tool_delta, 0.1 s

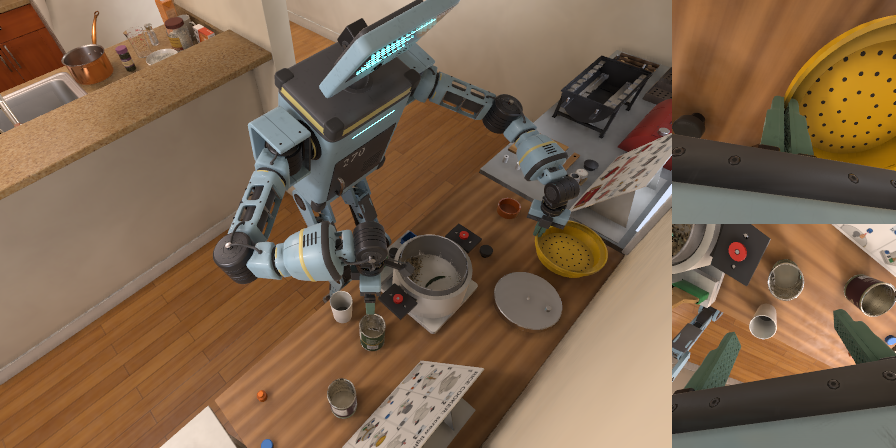R 25 898 484, 0 100 0, -5 0 -100, 100. L 609 1117 801, 0 100 0, 87 0 -50, 3. Base. Camera 1209, -5 79 62, 100 7 0

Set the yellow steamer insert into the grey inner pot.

R500500500 L478480465500500522497 B500500500
